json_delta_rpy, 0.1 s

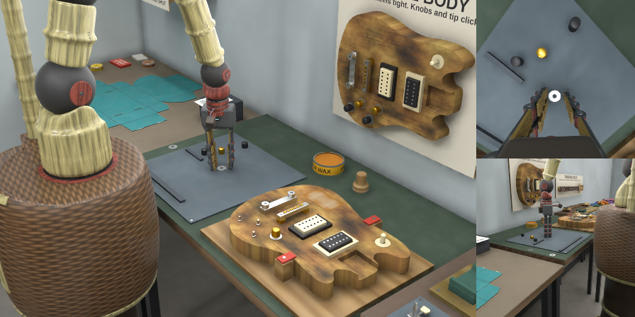R 463 149 848, 3 -2 -100, 80 -60 3, 36. Base. Camera -166 -1270 1695, 38 79 -47, 90 -44 -2

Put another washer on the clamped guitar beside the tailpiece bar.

{"arm": {"position": {"x": 2.8, "y": -2.2, "z": -0.1}}}
